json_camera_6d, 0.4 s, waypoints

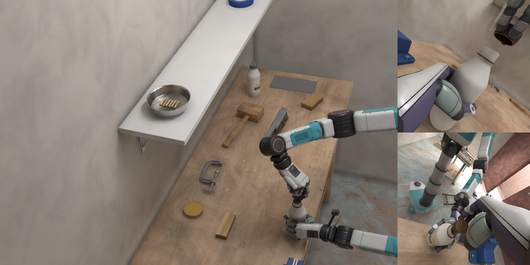R 366 224 1915, 8 76 64, 77 36 -53, 28, tips 15 22 122, 25 65 123, 5 66 123, -8 28 65, -17 31 56. L 368 327 2024, -32 -35 88, 94 -26 24, 45, tips 17 -14 122, 21 -78 123, 4 -70 123, -13 -74 119, -28 -75 107. Camera 1661, -8 -76 -64
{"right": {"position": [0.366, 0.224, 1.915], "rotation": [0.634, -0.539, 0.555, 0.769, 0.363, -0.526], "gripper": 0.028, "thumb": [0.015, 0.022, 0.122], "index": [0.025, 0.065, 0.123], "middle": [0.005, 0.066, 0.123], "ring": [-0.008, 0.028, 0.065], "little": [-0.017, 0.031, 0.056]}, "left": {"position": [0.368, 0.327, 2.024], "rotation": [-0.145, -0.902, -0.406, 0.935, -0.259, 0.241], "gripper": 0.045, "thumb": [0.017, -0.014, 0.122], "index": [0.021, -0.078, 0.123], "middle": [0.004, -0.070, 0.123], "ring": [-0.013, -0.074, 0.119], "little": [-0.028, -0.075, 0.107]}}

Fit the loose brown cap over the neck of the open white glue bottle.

{"right": {"position": [0.367, 0.233, 1.924], "rotation": [0.636, -0.536, 0.555, 0.768, 0.364, -0.527], "gripper": 0.014, "thumb": [0.019, 0.056, 0.109], "index": [0.021, 0.045, 0.117], "middle": [0.005, 0.050, 0.116], "ring": [-0.008, 0.028, 0.064], "little": [-0.016, 0.031, 0.057]}, "left": {"position": [0.368, 0.327, 2.024], "rotation": [-0.146, -0.902, -0.406, 0.936, -0.259, 0.240], "gripper": 0.030, "thumb": [0.010, -0.043, 0.114], "index": [0.021, -0.068, 0.122], "middle": [0.004, -0.054, 0.118], "ring": [-0.012, -0.068, 0.118], "little": [-0.026, -0.071, 0.107]}}
